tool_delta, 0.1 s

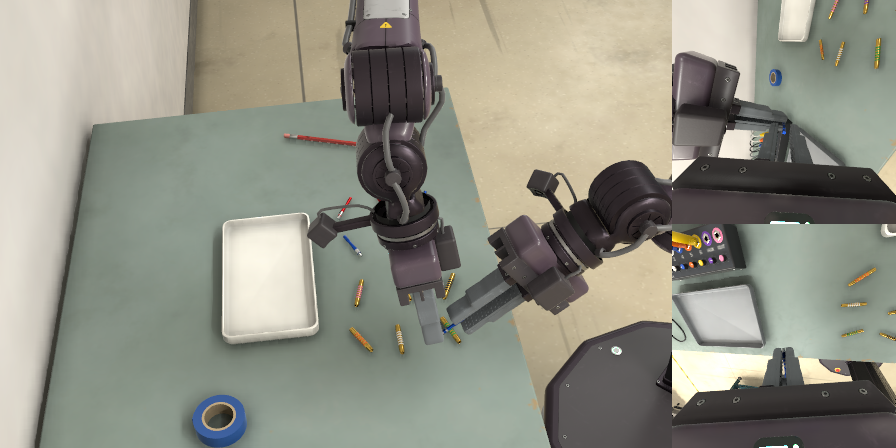R 48 801 664, 17 95 -25, -4 26 96, 5. L 85 789 670, -80 58 -18, 57 82 10, 16. Camera 955, -5 69 72, 100 7 0

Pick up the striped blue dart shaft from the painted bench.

R500500500500500500495 L500500502500500500500
